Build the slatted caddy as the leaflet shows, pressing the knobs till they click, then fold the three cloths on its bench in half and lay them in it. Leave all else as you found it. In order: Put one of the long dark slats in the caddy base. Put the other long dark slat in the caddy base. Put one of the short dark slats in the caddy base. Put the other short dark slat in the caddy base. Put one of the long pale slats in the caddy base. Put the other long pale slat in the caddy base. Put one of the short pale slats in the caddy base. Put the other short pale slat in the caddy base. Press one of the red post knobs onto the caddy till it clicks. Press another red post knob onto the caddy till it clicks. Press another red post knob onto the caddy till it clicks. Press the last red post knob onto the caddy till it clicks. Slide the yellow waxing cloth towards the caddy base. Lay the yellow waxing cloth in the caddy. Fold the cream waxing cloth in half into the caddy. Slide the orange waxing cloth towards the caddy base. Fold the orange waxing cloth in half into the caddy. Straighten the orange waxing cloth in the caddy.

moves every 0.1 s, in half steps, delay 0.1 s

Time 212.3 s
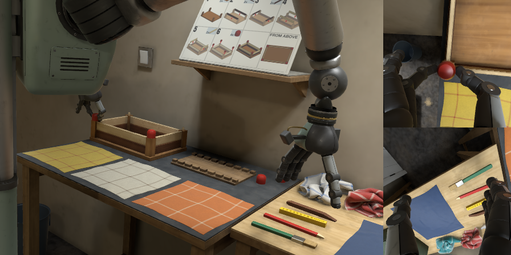C513 R573574457500600500453500588126t500425645i523574647m500574647r477574647e536457409 L411589649513592537580513441029t500523644i523422645m500476646r477411640e336498595

Lt500511500i500483491r500494496
Lt500507500i500486492m500496500r500488491
L498494498t500503500i500487491r500492494
L498476498t500500501i500491493r500493494
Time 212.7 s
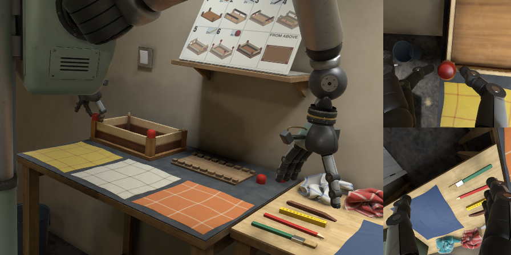C513 R573574457500600500453500588126t500425645i523574647m500574647r477574647e536457409 L411588649513592537580513441045t500532644i523405636m500469646r477402633e336498595

L498456498i500492494r500496496e499502496
L503452497r500496497e500500500
L512462494500502500500i500498498e505500507
L530474484500506500500i500498498
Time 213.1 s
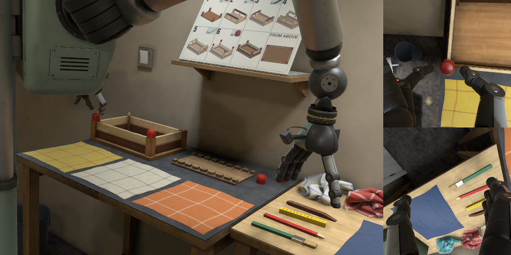C513 R573574457500600500453500588126t500425645i523574647m500574647r477574647e536457409 L412580649513592537580512441045t500532645i523399631m500469646r477400631e336498594

L551486473500506498500
L570492461500506498500i500497497
L582494453500508498500
L583494451502508498500
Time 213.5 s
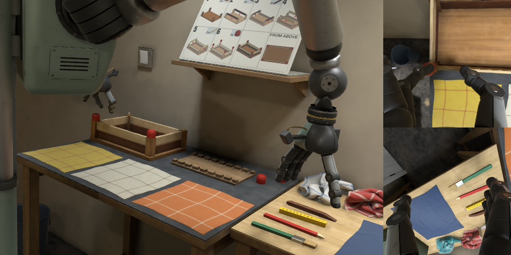C513 R573574457500600500453500588126t500425645i523574647m500574647r477574647e536457409 L425578642516592537577512437045t500532645i523400631m500469646r477397629e341497601

L580496453502506498500
L574496455500506498500
L567498460500508498500
L567498460500508498500
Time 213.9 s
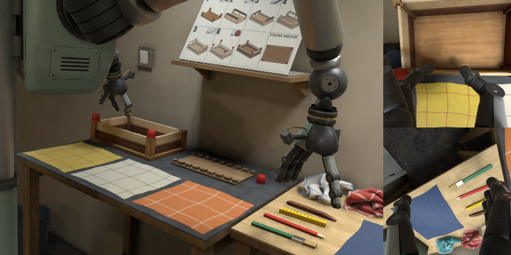C513 R574574457500600500453500588126t500425645i523574647m500574647r477574647e536457409 L442577633519591537574511433045t500532645i523400631m500469646r477397629e356493614

L565498459500508498500
L565498459500508498500
L565498459500508498500
L565498459500508498500e593482531
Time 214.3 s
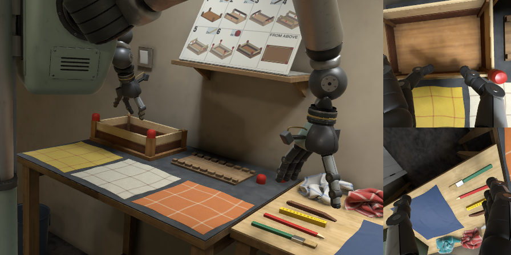C513 R573574457500600500453500588126t500425645i523574647m500574647r477574647e536457409 L459577623523591536569511429045t500532645i523400631m500469646r477397629e378490624

L565498459500508498500e597480524
L567496460500506498500e600484519
L563498459500506500500
L565498457500508498500
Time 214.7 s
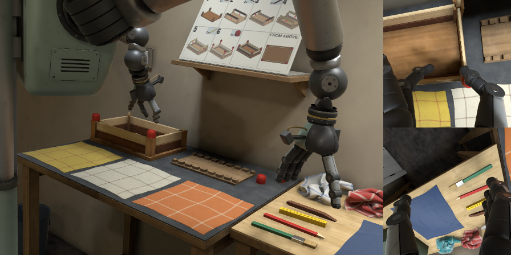C513 R574574457500600500453500588126t500425645i523574647m500574647r477574647e535457409 L472577615525590535566510426045t500532645i523400631m500469646r477397629e394487628

L565500459500508498500
L563500459500506498500
L563502459500506498500e591494490
L565504457500506498500e592482482
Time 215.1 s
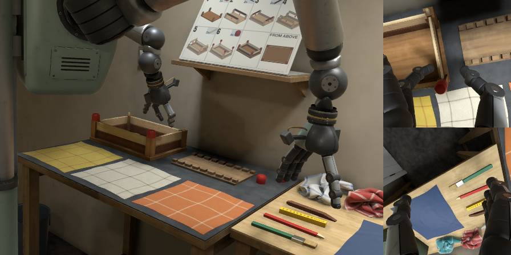C513 R573574457500600500453500588126t500425645i523574647m500574647r477574647e536457409 L488578605528590534562510422045t500532645i523400631m500469646r477397629e419485627

L565506459500506498500e594478476
L563506459500506498500
L563506457500506498500
L563510459500506498500
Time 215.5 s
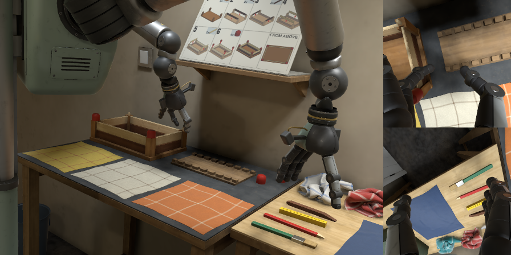C513 R574575456500600500453500588126t500425645i523574647m500574647r477574647e536457409 L501579597530590533559510420045t500532645i523400631m500469646r477397629e433482623

L565512459500506498500
L563512459500506498500
L563512459500504498500
L562514461500504498500
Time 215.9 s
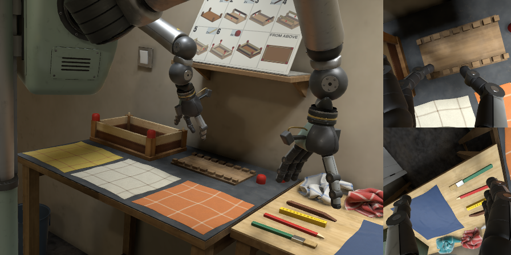C513 R574575456500600500453500588126t500425645i523574647m500574647r477574647e536457409 L518583586532589532555510417045t500532645i523400631m500469646r477397629e452485614

L562514463501506496500
L562514463501506496500e552508459
L562514463500506498500e551506454
L564512463500506498500e547514455
